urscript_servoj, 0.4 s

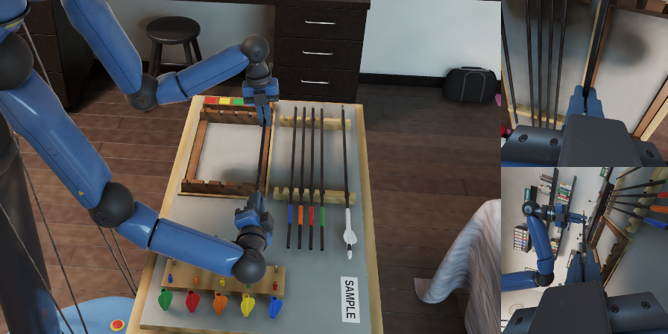R joints 6 23 51 88 -96 -45, 548 -42 176, -1 100 0, 48 0 -88, 8. L joints 12 17 100 2 -109 -100, 545 304 174, 15 0 -99, -99 -1 -15, 8. Torso joints 793. Base. Camera 626 -1285 1229, -6 79 -61, 100 9 1
servoj([0.1056, 0.4023, 0.8955, 1.5381, -1.6790, -0.7800]) # right
rq_move(234) # right
servoj([0.2023, 0.2967, 1.7539, 0.0323, -1.9046, -1.7505]) # left
rq_move(234) # left
set_torso([0.793])
set_base([0.000, 0.000, 0.0000])

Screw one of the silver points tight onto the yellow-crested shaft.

servoj([0.1062, 0.4036, 0.8960, 1.5346, -1.6808, 0.0735]) # right
rq_move(254) # right
servoj([0.1980, 0.2965, 1.7527, 0.0314, -1.9038, -1.7549]) # left
rq_move(255) # left
set_base([0.000, 0.000, -0.0001])
